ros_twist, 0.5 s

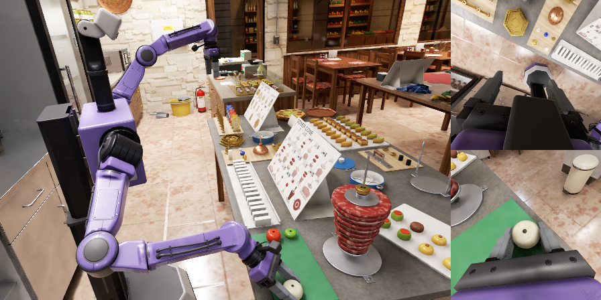R 415 -645 33, 54 -54 -65, -71 -71 0, 52. L 577 318 457, 0 0 -100, 0 -100 0, 94. Base. Camera 85 -1065 693, 33 85 -42, 92 -39 -6

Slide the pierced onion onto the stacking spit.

right_twist: {linear: {x: 0.045, y: 0.008, z: 0.166}, angular: {x: 0.00, y: 0.00, z: 0.00}}
right_gripper: {position: 0.049}
left_twist: {linear: {x: 0.000, y: 0.000, z: 0.000}, angular: {x: 0.00, y: 0.00, z: 0.00}}
left_gripper: {position: 0.094}
cmd_vel: {linear: {x: 0.000, y: 0.000}, angular: {z: 0.000}}
